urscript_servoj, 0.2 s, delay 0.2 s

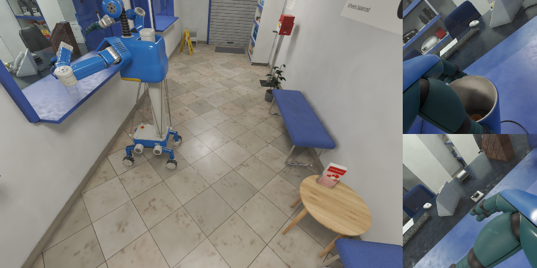R joints -29 116 61 144 -113 58 -12, 470 -166 1273, 63 69 -35, 64 -72 -28, 96, tips 15 -12 123, 21 106 124, 4 106 125. L joints 51 66 -40 127 46 -81 69, 564 170 1067, 16 -9 -98, -99 -3 -16, 71, tips 15 -2 126, 22 -87 125, 4 -89 126. Torso joints 633. Base. Camera -588 1498 1665, 2 -75 -66, -100 -6 4
servoj([-0.5125, 2.0238, 1.0652, 2.5131, -1.9776, 1.0119, -0.2048]) # right
rq_move(0) # right
set_thumb([0.015, -0.012, 0.123]) # right
set_index([0.021, 0.106, 0.124]) # right
set_middle([0.004, 0.106, 0.125]) # right
servoj([0.8949, 1.1433, -0.6970, 2.2093, 0.8072, -1.4068, 1.1968]) # left
rq_move(66) # left
set_thumb([0.015, -0.002, 0.126]) # left
set_index([0.022, -0.087, 0.125]) # left
set_middle([0.004, -0.089, 0.126]) # left
set_torso([0.633])
set_base([0.000, 0.000, 0.0000])

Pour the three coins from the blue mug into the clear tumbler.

servoj([-0.5126, 2.0231, 1.0651, 2.5134, -1.9779, 1.0128, -0.2049]) # right
servoj([0.7525, 1.3308, -0.6839, 2.2083, 0.7153, -1.2581, 1.0396]) # left
rq_move(105) # left
set_thumb([0.017, -0.032, 0.126]) # left
set_index([0.020, -0.057, 0.121]) # left
set_middle([0.004, -0.071, 0.122]) # left
set_base([0.000, 0.000, 0.0001])
